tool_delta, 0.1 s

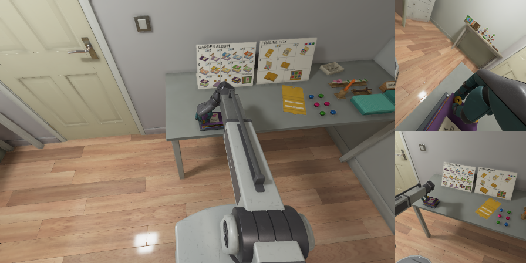R 38 806 636, 1 100 0, -98 0 -21, 13, tips 15 33 122, 23 61 123, 7 62 123, -8 29 68, -17 30 59. Base. Camera 864, 0 82 57, 100 0 0

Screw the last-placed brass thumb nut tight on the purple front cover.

R500500501500499559487t502515495i499493498m499492497r500500496l500501498 B500500500
